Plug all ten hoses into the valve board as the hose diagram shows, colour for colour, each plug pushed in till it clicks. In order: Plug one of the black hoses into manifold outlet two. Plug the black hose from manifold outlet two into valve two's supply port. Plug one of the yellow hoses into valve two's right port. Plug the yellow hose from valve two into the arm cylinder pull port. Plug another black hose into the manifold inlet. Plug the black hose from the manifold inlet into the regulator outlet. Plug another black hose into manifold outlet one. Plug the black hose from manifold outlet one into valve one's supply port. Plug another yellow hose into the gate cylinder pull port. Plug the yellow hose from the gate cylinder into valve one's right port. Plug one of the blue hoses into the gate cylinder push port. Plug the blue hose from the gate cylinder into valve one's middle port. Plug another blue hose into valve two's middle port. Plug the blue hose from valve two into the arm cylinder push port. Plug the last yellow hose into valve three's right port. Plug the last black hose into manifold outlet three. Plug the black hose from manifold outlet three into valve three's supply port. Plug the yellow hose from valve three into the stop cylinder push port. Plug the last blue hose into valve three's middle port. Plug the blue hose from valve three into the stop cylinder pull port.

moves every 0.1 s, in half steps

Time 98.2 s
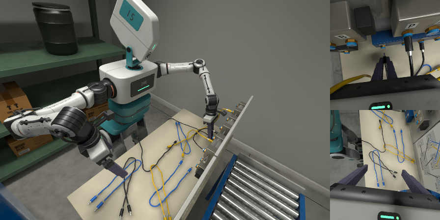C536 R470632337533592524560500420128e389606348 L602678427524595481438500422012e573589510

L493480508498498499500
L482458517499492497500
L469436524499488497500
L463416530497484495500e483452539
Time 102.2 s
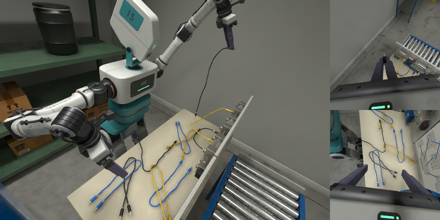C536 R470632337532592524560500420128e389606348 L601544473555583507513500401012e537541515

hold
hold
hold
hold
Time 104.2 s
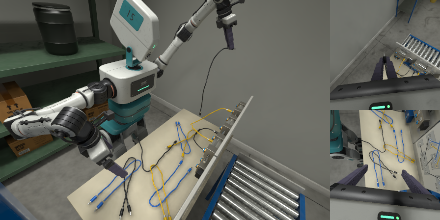C536 R470632337532592524560500420128e389606348 L601544473555583507513500401012e537541515

hold
hold
hold
hold
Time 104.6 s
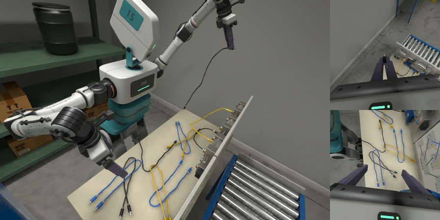C536 R470632337532592524560500420128e389606348 L601544473555583507513500401012e537541515

hold
hold
hold
hold
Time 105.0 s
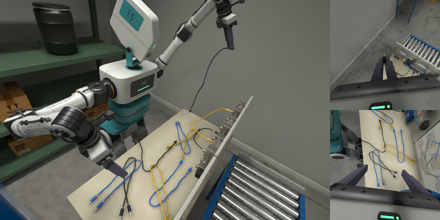C536 R470632337532592524560500420128e389606348 L601544473555583507513500401012e537541515

hold
hold
hold
hold
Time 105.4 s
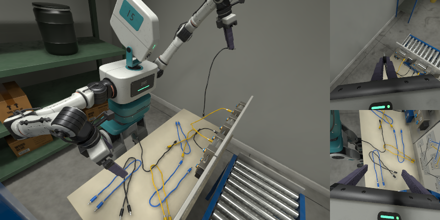C536 R470632337532592524560500420128e389606348 L601544473555583507513500401012e537541515

hold
hold
hold
hold
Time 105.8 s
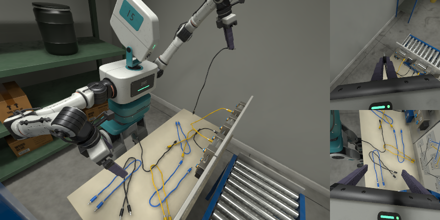C536 R470632337532592524560500420128e389606348 L601544473555583507513500401012e537541515

hold
hold
hold
hold
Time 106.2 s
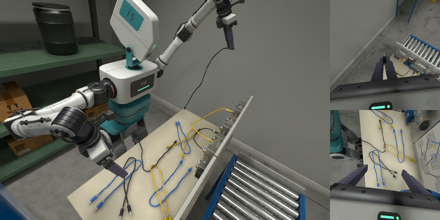C536 R470632337532592524560500420128e389606348 L601544473555583507513500401012e537541515

hold
L497506495500502500500
L492516485500508500500
L483534467501516498500
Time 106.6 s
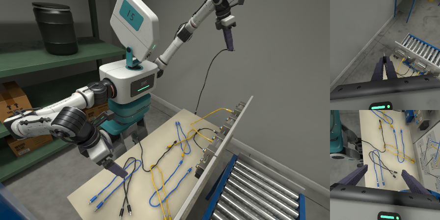C536 R470632337532592524560500420128e389606348 L600547471556583505509500400012e538541517

L472552451500524500500
L466564437500532500500
L464572430499534502500e519518531
L462576429499534502500
